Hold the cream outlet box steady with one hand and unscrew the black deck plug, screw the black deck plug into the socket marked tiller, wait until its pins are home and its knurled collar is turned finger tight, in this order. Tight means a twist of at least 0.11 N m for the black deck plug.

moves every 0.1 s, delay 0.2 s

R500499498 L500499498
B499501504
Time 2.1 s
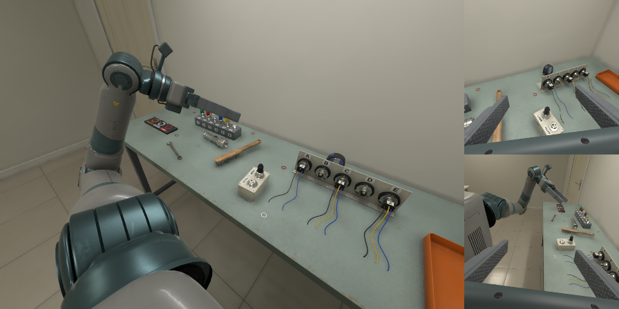C537 R569541267431540560567506574128e623598232 L496558374584548527541477412128e398598350 E552537

B497503515
B494506529
B491510544
B488513556
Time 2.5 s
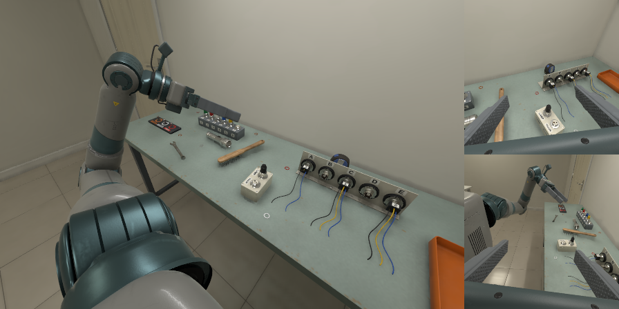C537 R567541269429540558565506575128e622598236 L491558374583548529544477413128e393599348 E552537

B486514566
B484515572
L500498498 B483516575
B483516575
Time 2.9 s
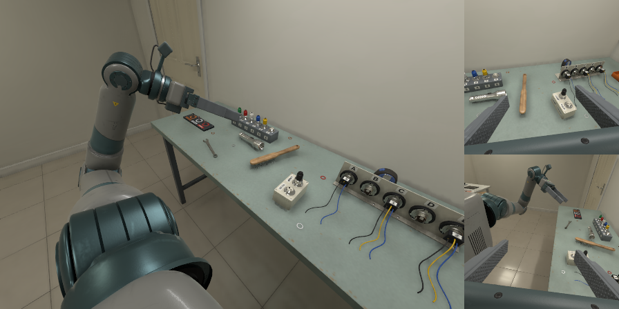C537 R567540273427540555562506578128e623597242 L487557375582548532547477415128e390598344 E552537

B484515572
B486513565
R501500498 B488511555
B491509544
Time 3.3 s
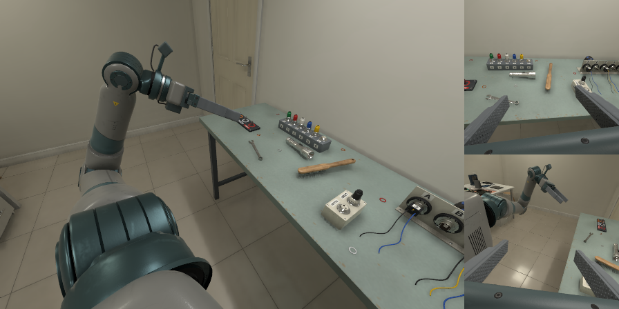C537 R567540275428540556563506577128e623597243 L488557378582548531546477414128e391597349 E552537

B494507530
B497503515
hold
hold
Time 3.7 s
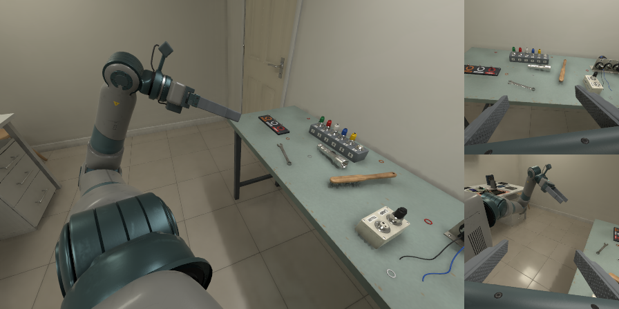C537 R573540270429540558566506575128e627597236 L497557375583548528543477413128e399597349 E552537

hold
hold
hold
hold
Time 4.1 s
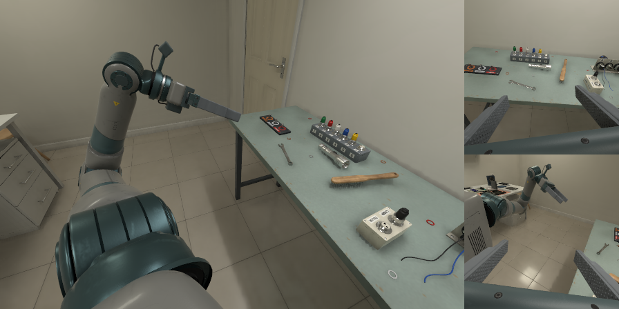C537 R572541270430540559567506574128e626598236 L497558376583548527542477412128e399599351 E552537

hold
hold
E487501
E462503
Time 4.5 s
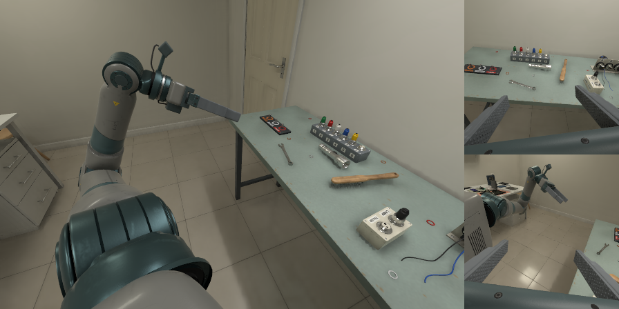C537 R573540269430540559566506575128e627596235 L498557375583548528542477412128e400597350 E552537

E428506
E395508
E371510
E359511
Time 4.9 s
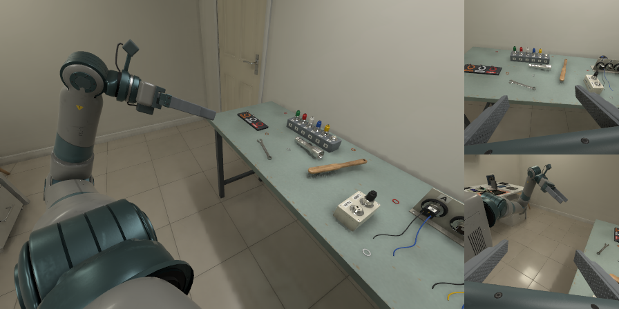C537 R566540276423540551557506582128e624597249 L480557373580548537552477418128e385598336 E538538

E363510
E381509
E412507
hold
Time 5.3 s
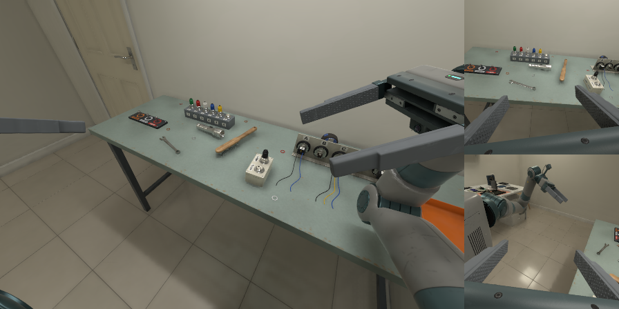C540 R530536307408540501504506600128e594593315 L406553342547548574588477459128e345593260 E502541

hold
hold
hold
hold
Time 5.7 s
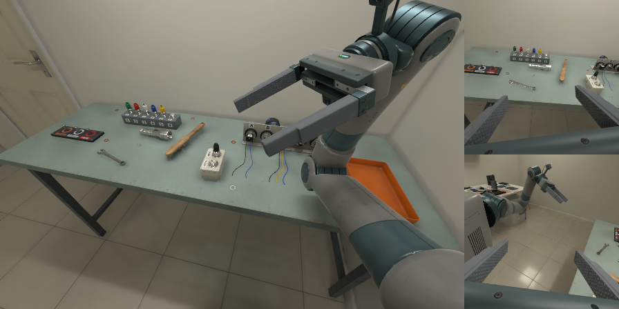C540 R510537313412540476476506597128e569594339 L381554312524548584596477485128e346595217 E495541

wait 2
R498502503494502497495e512500499 L507505507500503498500
R494505508488504492486e526498499 L515511517499508497500
R489510516479508486500e545491499 L526517531499514494500
R485513521473511482490e555481499 L536519542499519493500
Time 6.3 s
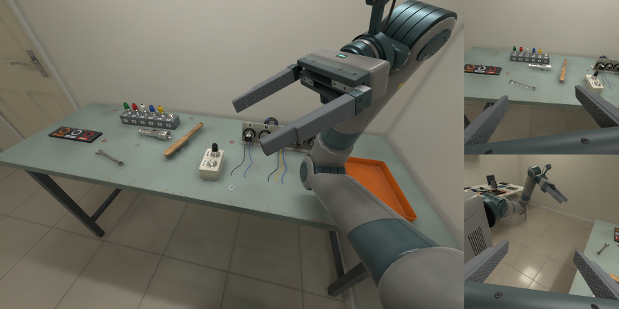C541 R509538314413541474477512597114e571594339 L382556313527548584595475483128e346595215 E495541

R482516525469514479500e559473499 L543519548501523492500
R481518527468517477491e542471501 L547516550502525493500
R481519527469519476500 L550513549504526494500
R482519526471520477491 L550510546504526495500e482447526
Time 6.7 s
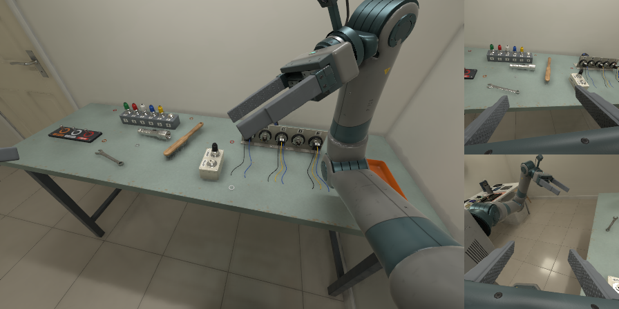C541 R503542321419550470493542590095e589586339 L392562326547546575588468464128e344591220 E495541

R485516521477518481500 L542507537504521496500e483440520
R490512516483515485500 L532504527504515497500e486436513
R494509511488511489500 L525502519504511498500
R495507509490510490500 L522501515504510499500
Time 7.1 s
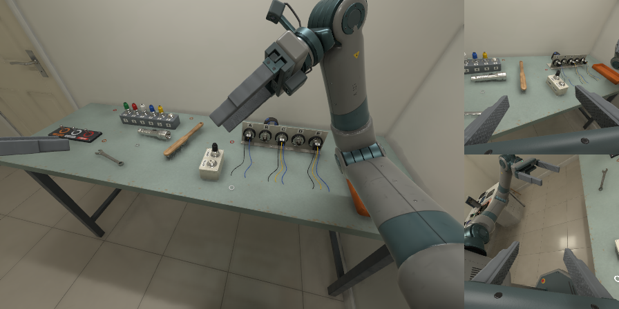C541 R497549330427560469524566571086e590580341 L408566341569541560572465440128e338572227 E495541

R494508510491509490491e503487502 L520501515503510499500
R494508511491510490500e504485502 L519502516503509500500
R495509511491510490500 L519503517503509500500
R495509510492511491500 L521504517503509500500e509449537
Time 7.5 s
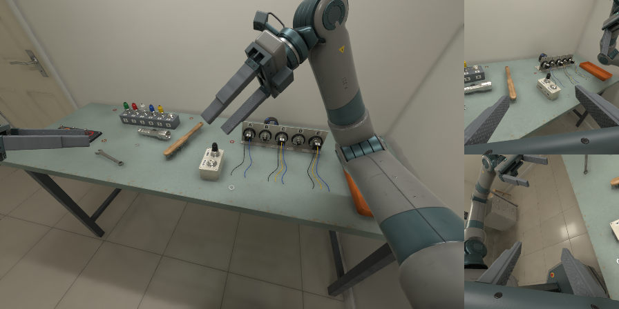C541 R495551333431565469540571558077e590575342 L415566346577537552563466430128e337545232 E495541

R494509510492511491500 L523503517504510500500e510462541
R494508510492511490491 L524503516504510500500e511469542
R493511513489514488500 L530505519505513500500e515471553
R491515518487519484500 L538509523506516501500e522471567
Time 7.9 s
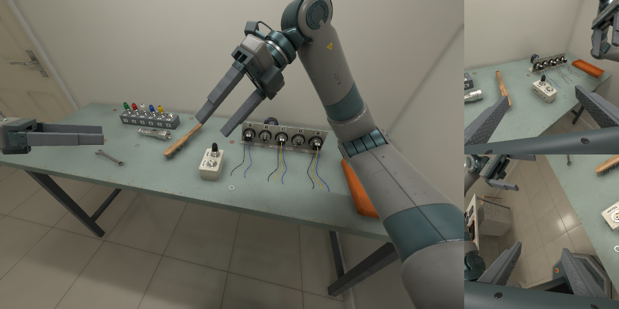C541 R492555338435570471556570543068e589572342 L423569353583536543554470422128e340530244 E495541

R490520523485524481491e494477505 L546514529507520502500e529475581
R490523527484528478500 L552519532508522503500e535486589
R490525528484531477492 L554523532509524503500e539498590
R491526529485533477500e487472505 L555527530510524503500
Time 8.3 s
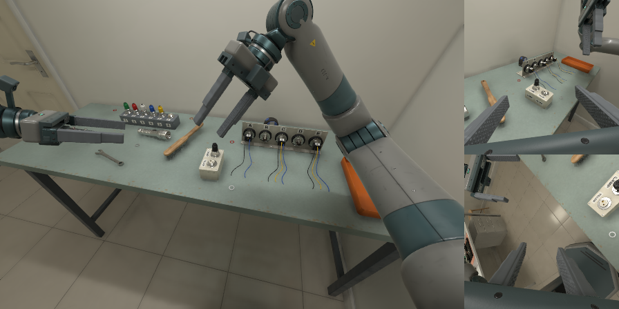C541 R490560344442577472575564520059e587565344 L434572360589535530539475412128e349521268 E495541

R491526529487534477495e489468504 L553532528510523504500
R493526531489535477500e488469504 L551537527510522505500
R495526531491536478500 L549542525510521506500e563507576
R497526532493537479500 L543541521509519506500e570497569
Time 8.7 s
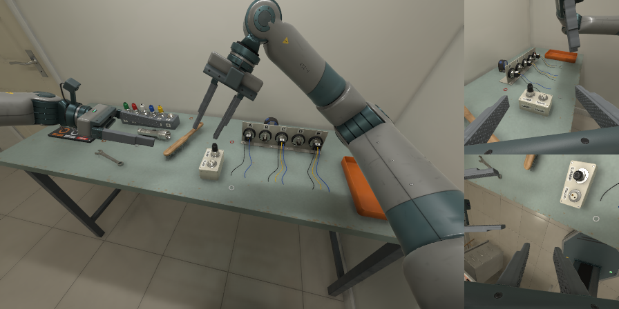C542 R481572350455586476589541480046e578558343 L446584367593537509515486402128e358527290 E495541

R499522527495532482500 L530530513506513505500e556493548
R501514517 Le531496524
R500505506500509495500
L500499499
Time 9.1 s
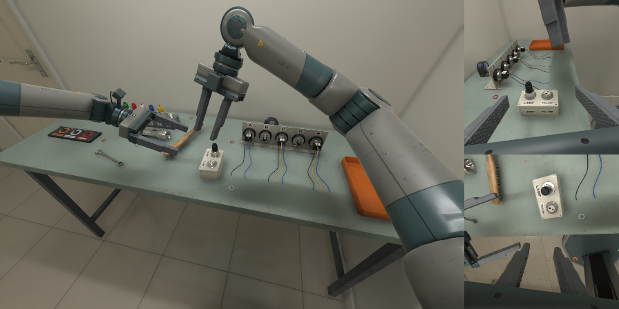C542 R480581360469593483580517443046e572553344 L459597374590542493494495400128e377525308 E495541

hold
R501500500500500500500
hold
R501499499
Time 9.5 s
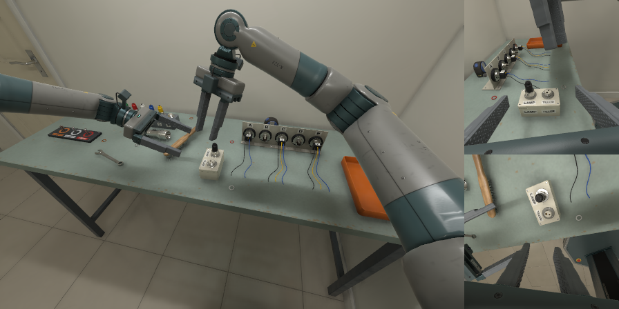C541 R485579364470594485578515439046e577550346 L465595377590543492493496400128e382522312 E495541

hold
hold
R501498498 L501498498
R502498497 L501498497
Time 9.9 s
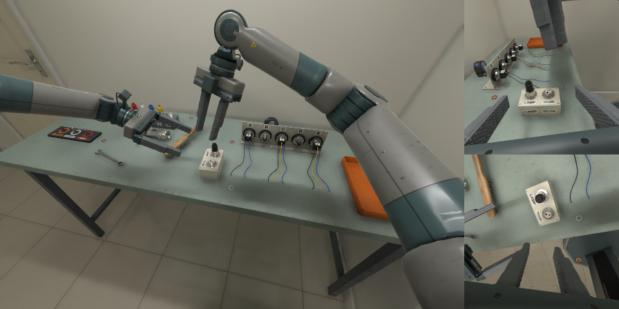C542 R479581361470594485578515439046e571552344 L459597374590543493494496400128e377525308 E495541

hold
hold
hold
hold
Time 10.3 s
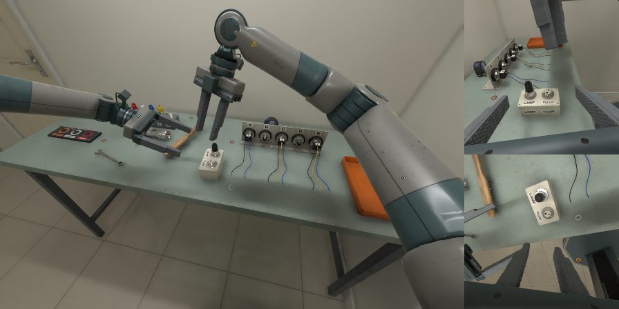C542 R479581361470594485578515439046e572552344 L459597373590543493494496400128e377525308 E495541

R500499499
R498499497 L499499497 B501500499
R495499495500499500500 L495498494501499500500 B503499496
R491499492 L490499491501498500500 B505499492
R488499489500498500500 L486499487500497500500 B507499489
R484499486500497500500 L483499484500497500500 B509498487
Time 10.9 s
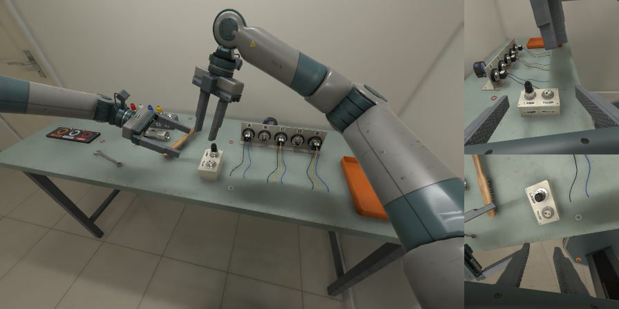C541 R479581361471594485578515439046e571552344 L459597373590543493494496400128e375524308 E495541

R481499482500496500500 L479499480500496500500 B511497485
R478499480500495500500 L477499477500496501500 B513497482
R476499478500495500500 L474499474500495501500 B514497480
R473499475500495501500 L472499471500495500500 B515497479
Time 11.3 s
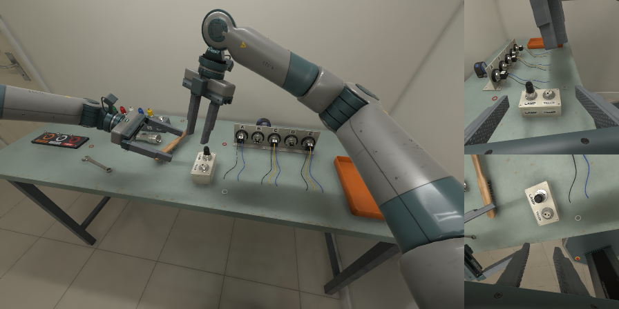C542 R476578355471594484580514442046e569549343 L456595367590543497498496400128e371520301 E495541

R473499473500494501500 L470499469500495500500 B515497478
R472499471500494501500 L469498467500495500500e473496463 B516497477
R472499471500494500500 L470499466499495500500 B516497477
R473499470500494500500 L471499466500494500500 B516496477
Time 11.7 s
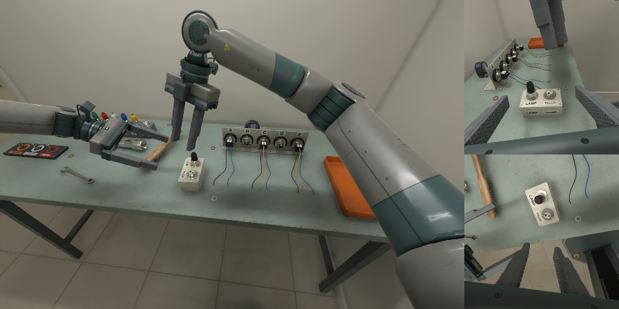C542 R470581348472594482584515448046e566551345 L449597358590543504506497400128e365521288 E495541

R473499470500494500500 L472499466500494500500 B516496477
R475498471500494500500 L473498467500495501500 B515497478
R477499472500495500500 L475499468500496501500 B514497480
R479499474500495500500 L477499470499496500500 B513497481
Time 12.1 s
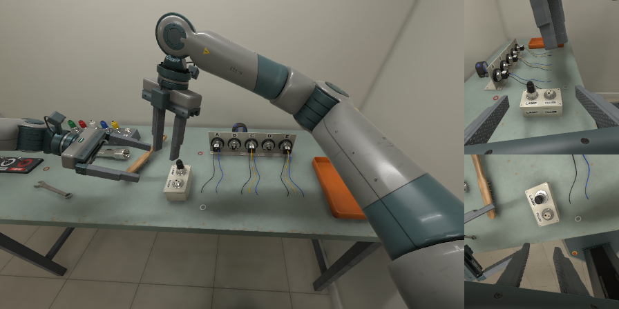C541 R454582340474594480588514454046e550551347 L432598349590543510513497401128e349522274 E495541

R482499476500496501500 L480499472500496500500 B512498483
R485499479500496501500 L484499476500497500500 B510498485
R487499482500497500500 L486499480500497500500e492502476 B508498488
R490499485500497500500 L490499484e495501483 B506499491
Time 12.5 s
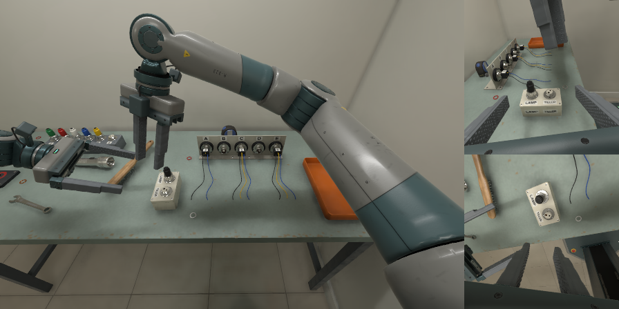C541 R452581333475594479590515458046e547549346 L429597341589543514517496402128e347523262 E495541

R494499489 L494498488 B504499494
R496499493 L497499492
hold
hold
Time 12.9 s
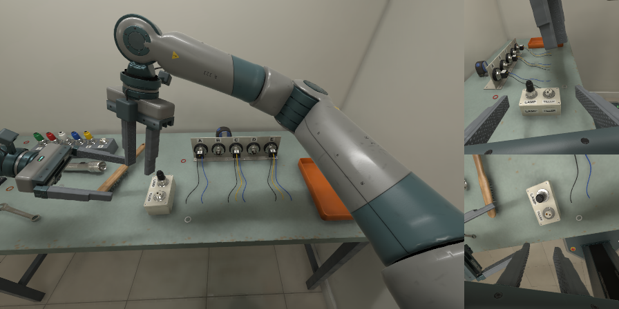C542 R439580329475594478590514459046e535548343 L417596337589543514517496402128e335522258 E495541

R501499499
hold
hold
R501502507501504497500 L505503502500501501500
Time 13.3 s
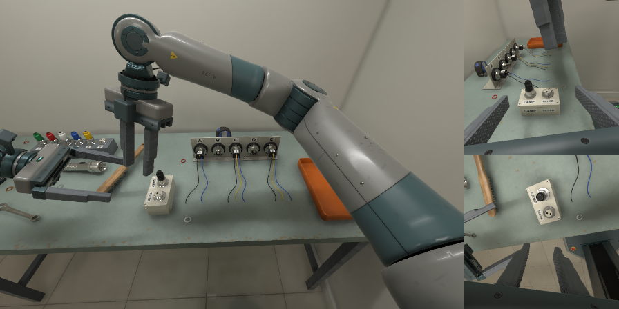C542 R438579329475594478590515459046e534548343 L416596336589543514517496402128e334522258 E495541

R500507516502508494500 L510508505501503501500
R499514529504515490500 L517516509502504502500
R499520537505520487500 L523522511502506503500
R499525538507524485500 L528524510502506504500
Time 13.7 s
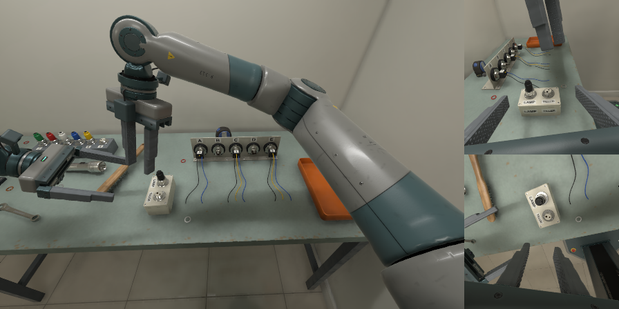C542 R438582333479596481587510452046e532546343 L419598338589543512515497401128e336522262 E495541

R500529534508525485500 L531524509502506503500
R501532528510526486500 L532523507502504502500
R502533522510524487500 L532522506
R502532514508517491500 L528519504501501501500
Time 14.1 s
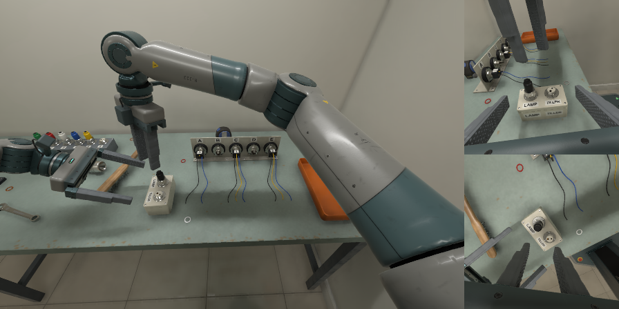C542 R438591345492599493572500430046e526543341 L429607341588546507508500400128e340524274 E495541

R502528507 L523514502
R502518503 L514508501
R502508500501501500500
L503500499
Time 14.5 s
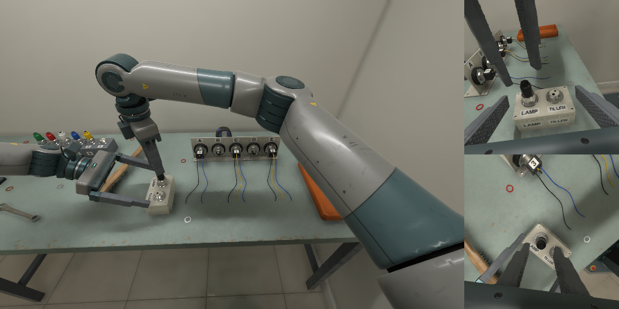C542 R439601349500600500560500420046e522545340 L437612342588547506507500400128e343527281 E495541

hold
R500499499
hold
hold
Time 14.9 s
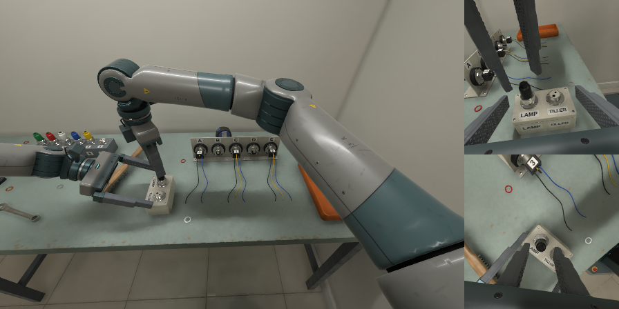C542 R438602349500600500560500420046e522545340 L437613342588547506507500400128e343527282 E495541

hold
R502500500 L501499500
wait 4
L502504499
L504511500
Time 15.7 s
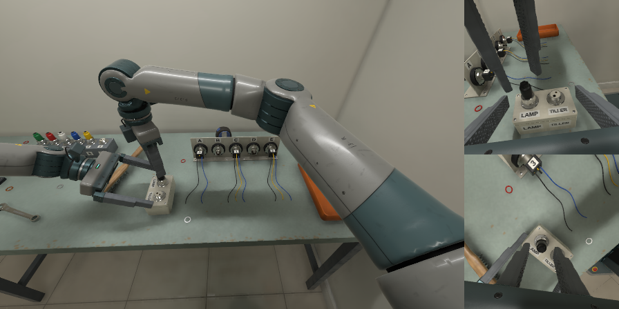C542 R438602349500600500560500420046e522546340 L437613342588547506507500400128e343527282 E495541

L505521500e504513514
L505526500
L504526499
L503522499
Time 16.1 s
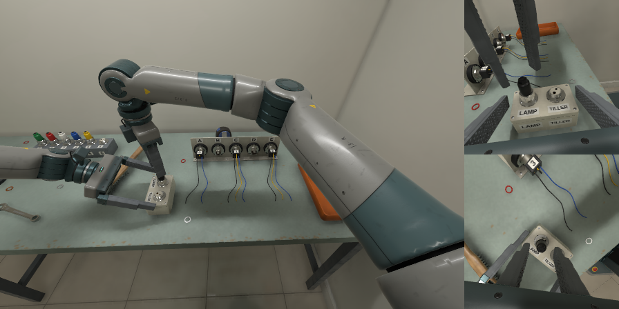C542 R438602350500600500560500420046e523546340 L438620343588547506507500400128e344530285 E495541

L502513499
hold
hold
L501499499500500500460
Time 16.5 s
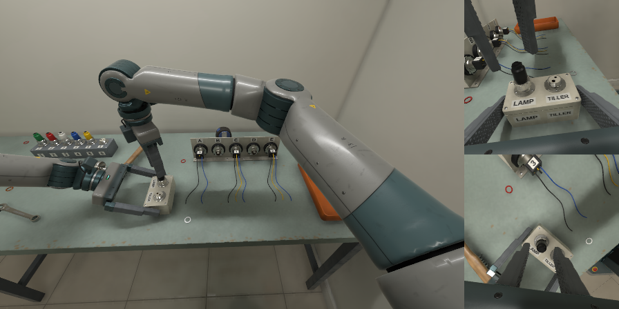C542 R438602349500600500560500420046e523546340 L439624343588547506507500400128e344534287 E495541

L501499499500500500460
L501499499500500500460
L501499499500500500490
L501499499500500500490
L501500499500500500490
L501501499
hold
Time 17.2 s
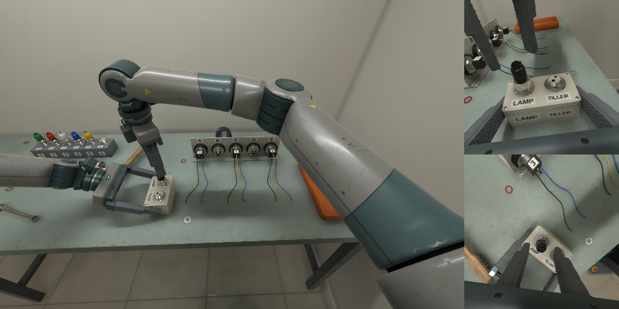C542 R438602349500600500560500420046e523546340 L439624343588547506507500400120e344534287 E495541

L501502499
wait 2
R500500499500503500500
R500503499500507500500
R500508499500513500500
R501514499500517500500
R501521499500520500500
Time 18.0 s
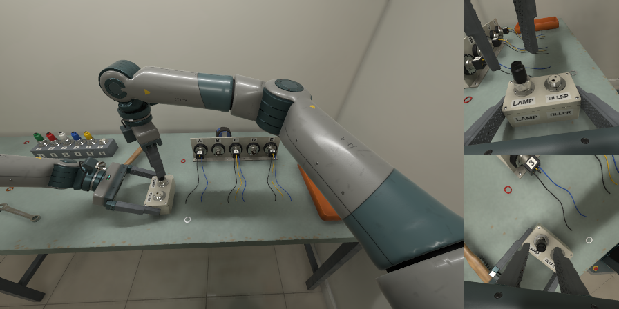C542 R438603349500600500556500417046e522546340 L439624343588547506507500400120e344535287 E495541

R501526499500520500500
R501526500500517500500
R501522500500513500500
R501514500500508500500
